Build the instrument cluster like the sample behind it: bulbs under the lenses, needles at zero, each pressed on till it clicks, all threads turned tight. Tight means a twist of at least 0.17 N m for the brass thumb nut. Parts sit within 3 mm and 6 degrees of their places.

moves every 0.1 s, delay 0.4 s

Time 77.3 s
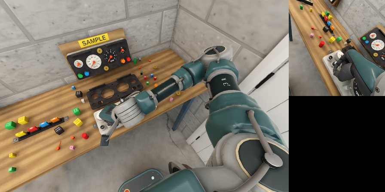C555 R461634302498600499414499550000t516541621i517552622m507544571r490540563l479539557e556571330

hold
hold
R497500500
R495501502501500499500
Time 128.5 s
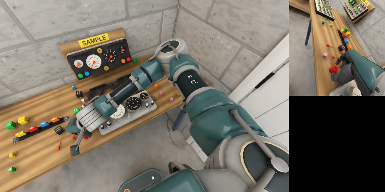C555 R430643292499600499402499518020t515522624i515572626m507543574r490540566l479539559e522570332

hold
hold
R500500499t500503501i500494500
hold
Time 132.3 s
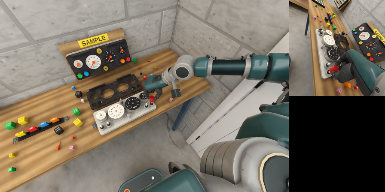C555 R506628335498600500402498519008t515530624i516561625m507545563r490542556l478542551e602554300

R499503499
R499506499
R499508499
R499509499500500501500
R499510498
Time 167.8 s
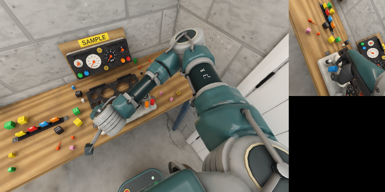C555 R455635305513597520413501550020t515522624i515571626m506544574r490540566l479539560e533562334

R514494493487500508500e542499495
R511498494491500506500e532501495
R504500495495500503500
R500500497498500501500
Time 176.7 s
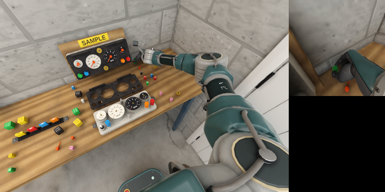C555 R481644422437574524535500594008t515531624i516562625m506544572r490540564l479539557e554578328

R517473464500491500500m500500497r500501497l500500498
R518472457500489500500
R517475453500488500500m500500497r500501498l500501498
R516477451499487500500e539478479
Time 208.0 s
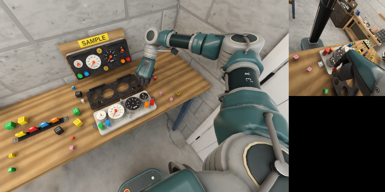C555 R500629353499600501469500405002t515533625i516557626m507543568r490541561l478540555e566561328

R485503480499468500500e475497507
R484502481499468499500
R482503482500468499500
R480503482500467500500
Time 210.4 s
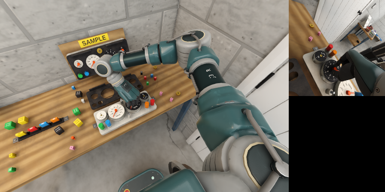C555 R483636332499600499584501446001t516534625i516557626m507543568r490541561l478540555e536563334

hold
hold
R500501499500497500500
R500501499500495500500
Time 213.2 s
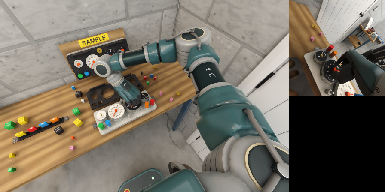C555 R483634332499600499587501450012t515528624i515566625m507543574r490540566l479539559e535560334

R497502500
R499503499
R498505499
R497507499
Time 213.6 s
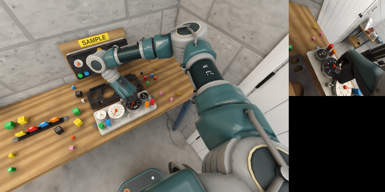C555 R479632334499600499586500450012t515528624i515566625m507543574r490540566l479539559e531557334

R495510498i500499500
R495513498
R494515498
R494517498
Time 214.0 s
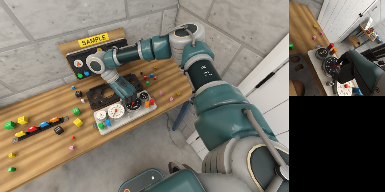C555 R478633335499600499586500450012t515528624i515567625m507543574r490540566l479539559e530558335

Ri500497501
R495517498i499496501
R495517498501500503500i499495501
Ri499494500
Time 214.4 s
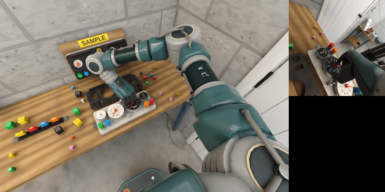C555 R477634336501600499587498450013t515528624i515569625m507543574r490540566l479539559e527560335

R496517497i500495499
R498514497
R499510497
R500501498i499495500
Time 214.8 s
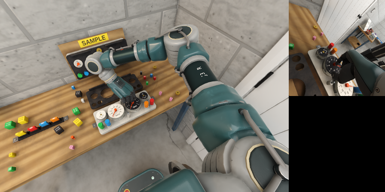C555 R476633336502600499587498450014t515528624i515569626m507543574r490540566l479539559e526560335

R500492497501502504500i499494500e511491501
R493484492501507503500
R484481485500512501500i500501500
R471486478500518500500
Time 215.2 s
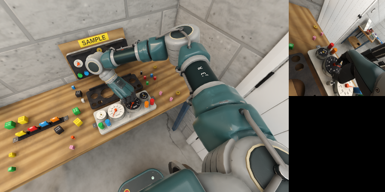C555 R477633335501600499587499450012t515528624i515566625m507543574r490540566l479539559e528559334

R461490473501523500500i500503500
R457494470500526500500e477503496
R456496469500528501500e477503497
R456498469500528501500e479504496
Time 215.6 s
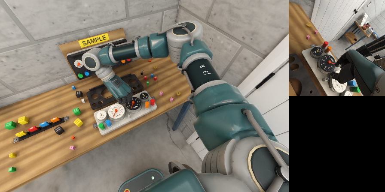C555 R470627329499600499577500436011t515528624i515565625m507543574r490540566l479539559e526557334

R456499469500528500500
R455499470500528501500
R456503470500528501500
R457507470500527501500e483506494
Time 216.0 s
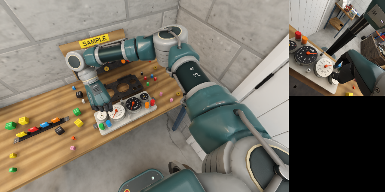C555 R452625316500600499545500411012t515528624i515566625m507543574r490540566l479539559e516559332

R458513471501526501500e482506493
R460521473501525501500e483511492
R464527475500523501500
R471529480500518501500
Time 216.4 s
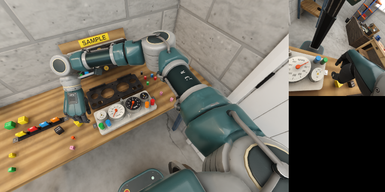C555 R433626303500600499505499400012t515528624i515566625m507543574r490540566l479539559e508562330

R479528486501513501500
R488521492501507501500
R496513496501503501500
R500506498
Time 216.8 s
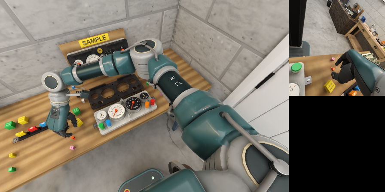C555 R418636293500600499472499404012t515528624i515566625m507543574r490540566l479539559e500568326

hold
R500500499
hold
hold
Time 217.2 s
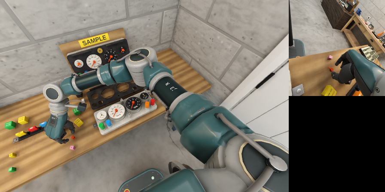C555 R415642291499600500465499406012t515528624i515566625m507543574r490540566l479539559e498572324

R500502499
R501504500
R501507500499500500500
R501510500e500505498
R501509499
R500506499
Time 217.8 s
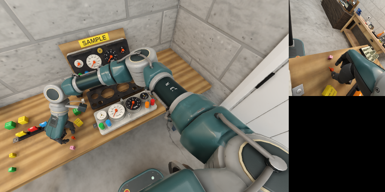C555 R414643291499600500465499406012t515528624i515566625m507543574r490540566l479539559e498572324

R500503499
hold
hold
hold
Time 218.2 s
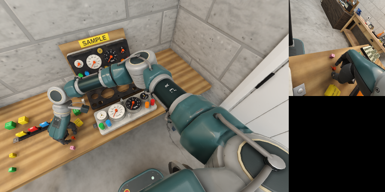C555 R415647291499600499465498406012t515528624i515566625m507543574r490540566l479539559e498574324

hold
hold
R501501499
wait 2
Rt500504500i500496500
hold
Ri500495500
Rt500503501i501494500
Ri501494500
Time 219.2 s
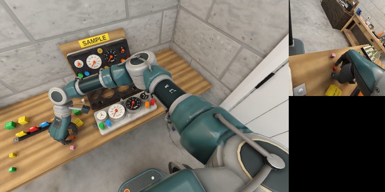C555 R415647291498600499465498406012t515528624i515567625m507543574r490540566l479539559e498574324

Rt500504500i501493500
Rt500506500i501493500
Ri501493500
Rt500503499i501494498
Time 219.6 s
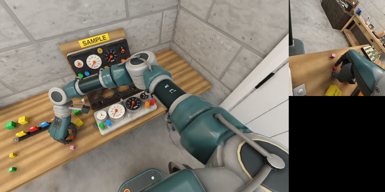C555 R415647291498600498465498406006t515532625i515563626m507543574r490540566l479539559e498575324

Rt500505498i501493497m500500498r500501498l500500498
R501499500501501500500i501494497m500500497r500500497
R501495500t501505498m500500497r500500497l501500497
R503485502500504500500m500500497r500500497l501501498
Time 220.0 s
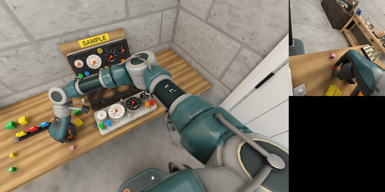C555 R415647291498600498465498406001t515535625i516558627m507543574r490540566l479539559e498574324

R508474505500510500500
R514468509500517500500e530472517
R520469514500524500500
R524475518500528500500
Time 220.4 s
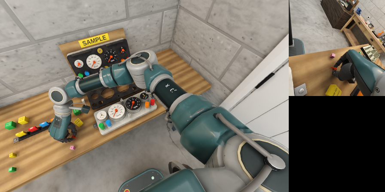C555 R415646292499600499464499407001t515534625i516557626m507543571r490540563l479539556e500573325

R526484519500531500500
R526493519500532500500
R526498520500532500500e531463503
R525500520500531499500e521458499
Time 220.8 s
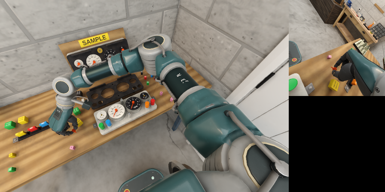C555 R422632297498600500438499421001t515534624i516557626m507544569r490540561l479540556e516559332

R523502518500529499500e519472498
R522504515500528500500e530502501
R521505514500526500500e534524502
R518506513500522500500
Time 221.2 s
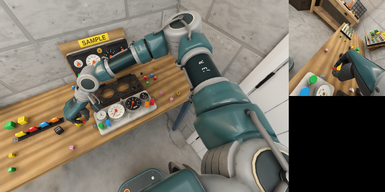C555 R434630307498600500409499458001t515534624i516557626m507543569r490540561l479540556e529544334

R510506509500514500500
R503504503500507500500t502505499i500496499m500500499r500501499l500500499
R500502500
hold
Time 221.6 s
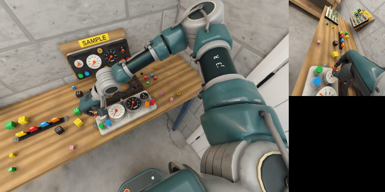C555 R443632314499600500400499496001t515534624i516557626m507543569r490540561l479540556e542549334

R500500499501500500500
hold
hold
hold
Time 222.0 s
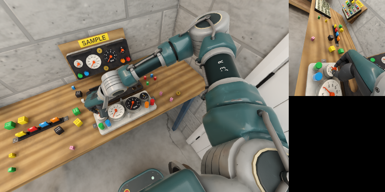C555 R445633316499600499400499506001t516534624i516558626m507544569r490541561l478540555e544551334

hold
hold
R499500497
hold
R500500498
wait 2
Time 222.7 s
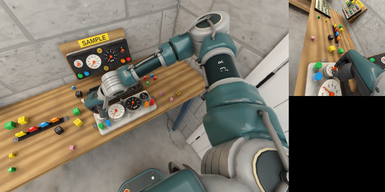C555 R445633316499600500400499506001t516534624i516558626m507544569r490541560l478540555e544551334

R500501499500502500500
R500502499500504500500
R500503498500505500500
R499504498500505500500
R499505499
R499504499500501500500
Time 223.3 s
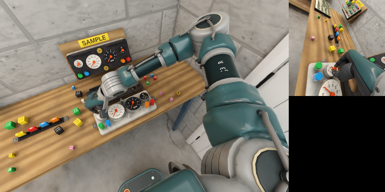C555 R445634316499600500400499508001t516534624i516558626m507544569r490541560l478540555e544553334

hold
hold
R500501498501501500500
R500501499501503500500
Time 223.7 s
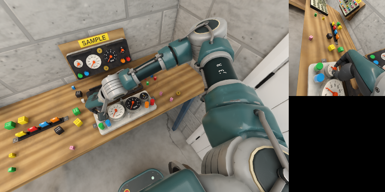C555 R445635316499600500401499513001t516534625i516558626m507544569r490541560l478540555e544556334

R500500499500504500500t500505499
hold
R499500499500501500500
hold
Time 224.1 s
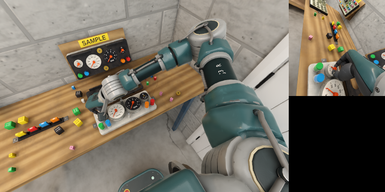C555 R445636316499600500401498515001t516534625i516558626m507544569r490541560l478540555e544557334

hold
R500500499t500504499i500497499
Rt500501500i500499500
Rt500499500i500501500
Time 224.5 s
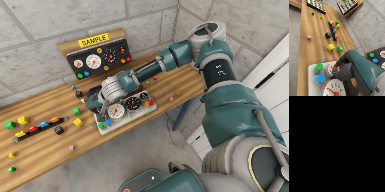C555 R445636316498600500402498518001t515534625i516558626m507544569r490541560l478540555e545557334

Rt500499500i500501500
Rt500498500i500502500
Rt500497500i499503500
Rt500495500i499506500m500500501r500500501l500500501
Ri499506500m500500502r500500502l500499502
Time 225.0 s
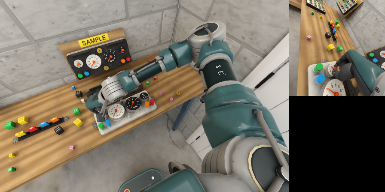C555 R445636316498600500402498518003t515533625i516559626m507544569r490541560l478540555e545557334

Rr500499503l501499503
Ri500502499m499500502r500499503l501499503
Rm499500502r500500502l500500502
Rm500500502r500500502l500500502
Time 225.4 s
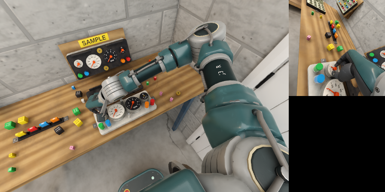C555 R445636316498600500402499518009t515529625i515563626m507544569r490541561l478540555e545557334

Rm500500502
Rm500500502
hold
hold
R501495498
